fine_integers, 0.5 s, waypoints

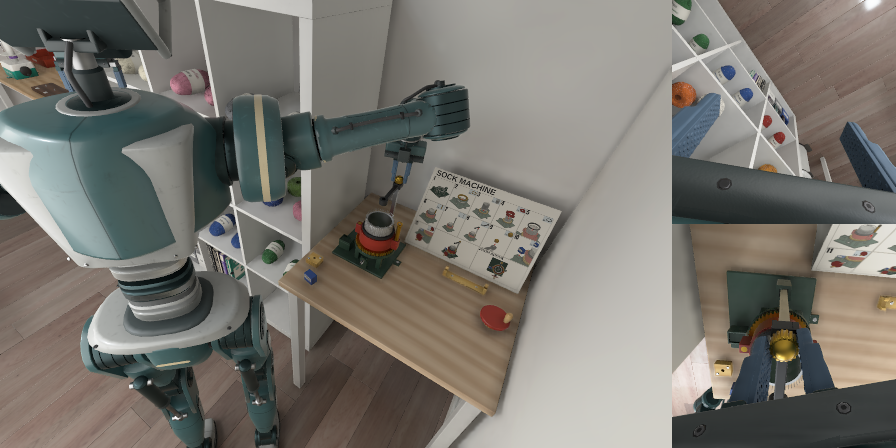R 303 -610 270, 0 -1 -100, -45 -89 1, 25. L 510 204 456, 0 0 -100, 0 100 0, 110. Base. Camera -481 -224 801, 73 -19 -65, -20 -98 6
30326,-60963,26990,30494,-7318,16,2469,50984,20378,45580,5,-31412,6,11000,0,0,0

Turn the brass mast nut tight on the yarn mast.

30311,-60954,26968,27836,-14435,0,0,50987,20379,45583,4,-31414,5,11000,-13,-1,0
